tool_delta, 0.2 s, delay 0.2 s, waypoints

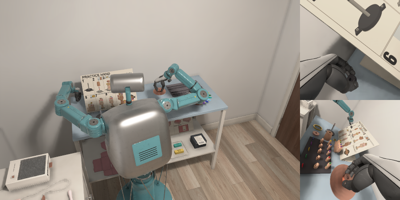R 53 1055 1618, 0 100 0, -92 0 40, 18, tips 15 30 124, 24 63 125, 7 64 125. L -621 1166 1667, 0 100 -1, -4 -1 -100, 21, tips 15 -27 125, 24 -59 125, 6 -67 125. Base. Camera 1221, -1 58 81, 100 2 0

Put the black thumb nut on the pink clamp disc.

R500500500500499500486t500508498i500497499m500494498 L524537403500500475485t501490498i499506499m500504498 B500500501
